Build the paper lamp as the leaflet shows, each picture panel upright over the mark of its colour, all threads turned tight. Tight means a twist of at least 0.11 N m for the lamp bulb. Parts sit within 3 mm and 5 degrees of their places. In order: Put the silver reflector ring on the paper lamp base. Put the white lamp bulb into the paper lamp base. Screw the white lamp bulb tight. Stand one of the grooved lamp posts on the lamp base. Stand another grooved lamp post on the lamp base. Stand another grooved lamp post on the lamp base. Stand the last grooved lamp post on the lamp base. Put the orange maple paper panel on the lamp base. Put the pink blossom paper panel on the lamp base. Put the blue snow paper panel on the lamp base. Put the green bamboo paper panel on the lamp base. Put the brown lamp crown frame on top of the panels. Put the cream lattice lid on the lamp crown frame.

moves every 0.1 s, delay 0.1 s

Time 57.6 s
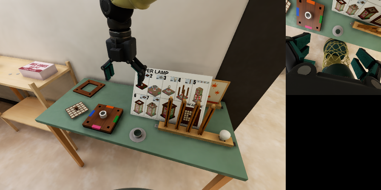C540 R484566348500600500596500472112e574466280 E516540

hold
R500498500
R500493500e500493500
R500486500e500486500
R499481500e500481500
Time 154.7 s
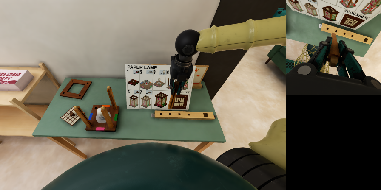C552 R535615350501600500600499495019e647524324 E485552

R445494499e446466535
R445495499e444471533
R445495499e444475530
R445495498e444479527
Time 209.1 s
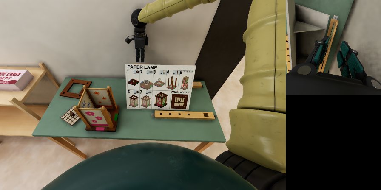C552 R496625423500600500504500600034e584514360 E485552

R499523492
R500528495e497512507
R500526498e497513507
R500519500e496510506
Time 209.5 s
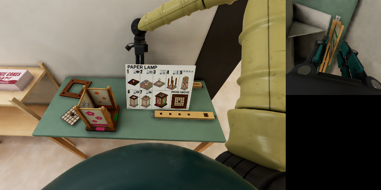C552 R496635421500600500503500600034e583518362 E485552

R499509500
hold
R500499499
hold
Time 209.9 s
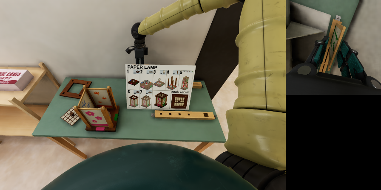C552 R496638421500600500503500600034e582519363 E485552

hold
hold
R500500500500500500466
hold
hold
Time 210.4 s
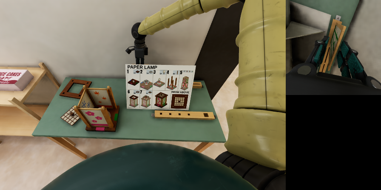C552 R496638421500600500503500600028e582519363 E485552

hold
R499499499
hold
hold
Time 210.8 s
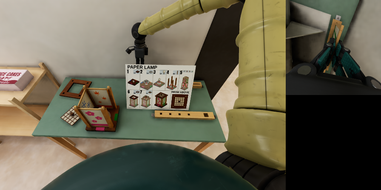C552 R496638421500600500503500600004e582519363 E485552

hold
R500487500
R498474499500499500500
R488463496500495500500e500487493
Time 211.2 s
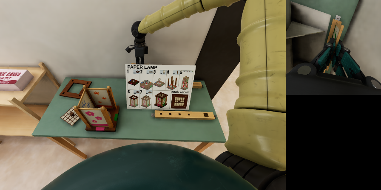C552 R496632421500600500503500600004e583516361 E485552

R476461492500491500500e493487495
R466464489500488500500e485487497
R461468487499486499500e479489499
R459471486499484500500e476492500
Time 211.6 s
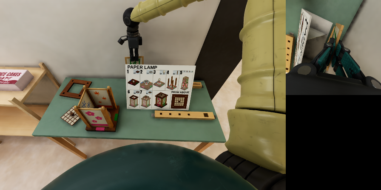C552 R483617417500600500485500599004e577511360 E485552

R458473486500483500500e477493500
R458474485500483500500
R460475485500483500500
R462475484500482501500
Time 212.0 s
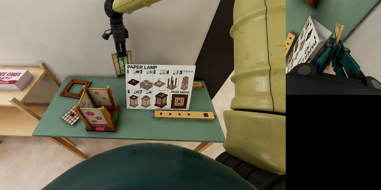C552 R465605410501600500460500592004e566507359 E485552

R466475482500482501500e483496499
R470474479500483500500e486495498
R473474476500483500500
R477473473500482500500
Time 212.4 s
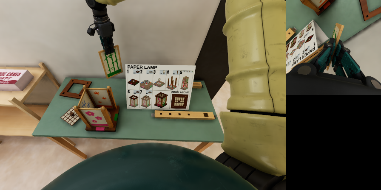C552 R451594401500600500438500578004e559504358 E485552

R482472470500482500500
R488472467499483501500
R493473465499483500500e507491493
R498474463499482500500
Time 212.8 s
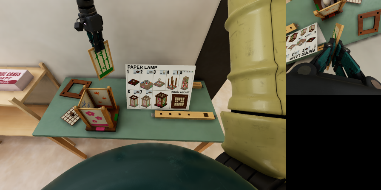C552 R446582387500600501419500559004e559499355 E485552

R502475462499482500500
R506474460500483500500
R509475458500483500500e518490491
R511475457499483500500e519492492
